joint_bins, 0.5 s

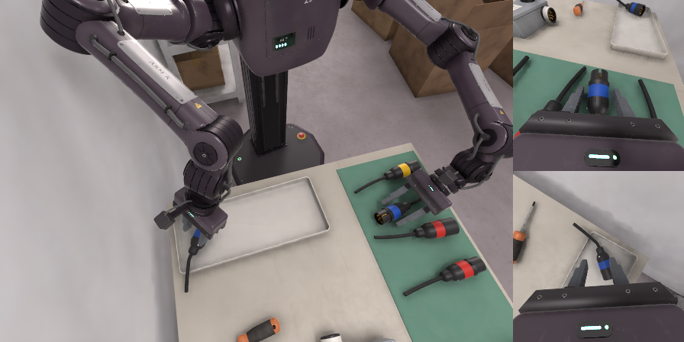R joints -39 137 26 105 -72 9 17, 487 -413 134, 8 -38 -92, -88 -46 11, 40. L joints 62 34 -63 59 -66 28 -159, 599 83 28, 3 -83 -55, -100 -3 0, 54. Torso joints 651. Camera 728 -309 757, -47 12 -87, 37 93 -7

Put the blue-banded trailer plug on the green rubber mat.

128 128 128 128 128 128 128 93 156 153 120 157 120 143 156 125 128
